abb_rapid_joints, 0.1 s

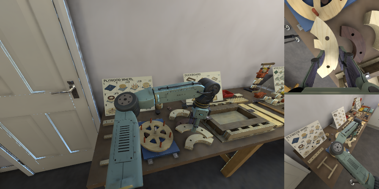R joints -1 105 80 96 -106 -98 21, 558 -388 110, 0 -1 -100, 87 -49 0, 40. Torso joints 578. Base. Camera 244 -19 534, 85 -19 -49, -21 -98 0
MoveAbsJ [-0.9,104.9,79.9,96.2,-106.2,-97.6,21.4], vmax, fine, tool0;
g_MoveTo 40.0;
Set_torso [578.0];
Set_base [0.0,0.0,0.0];

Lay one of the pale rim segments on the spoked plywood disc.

MoveAbsJ [-6.4,102.9,76.7,98.7,-105.2,-101.0,47.0], vmax, fine, tool0;
g_MoveTo 29.8;
Set_base [-0.2,0.1,0.0];
